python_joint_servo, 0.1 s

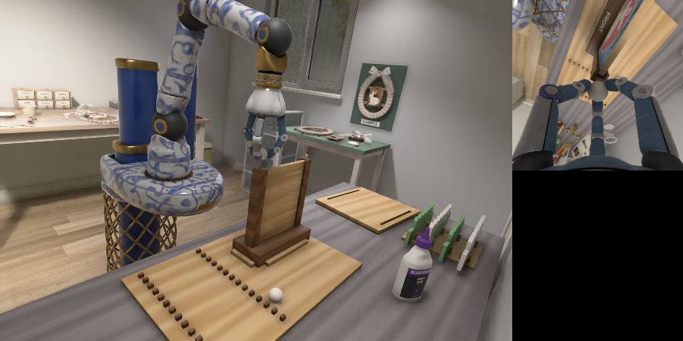R joints -26 9 -29 100 4 72 -4, 463 2 1101, 0 0 -100, 100 0 0, 24, tips 0 -20 145, 18 11 145, -18 10 146. Torso joints 530. Base. Camera 908 -501 1277, -64 71 -31, 71 69 11
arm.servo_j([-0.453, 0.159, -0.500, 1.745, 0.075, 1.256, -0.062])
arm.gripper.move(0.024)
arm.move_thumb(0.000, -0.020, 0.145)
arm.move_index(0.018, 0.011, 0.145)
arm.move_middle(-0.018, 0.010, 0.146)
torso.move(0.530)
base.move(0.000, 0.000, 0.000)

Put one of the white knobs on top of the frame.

arm.servo_j([-0.452, 0.162, -0.499, 1.752, 0.077, 1.247, -0.063])
arm.gripper.move(0.010)
arm.move_thumb(0.000, -0.002, 0.136)
arm.move_index(-0.005, -0.003, 0.131)
arm.move_middle(0.006, -0.003, 0.131)
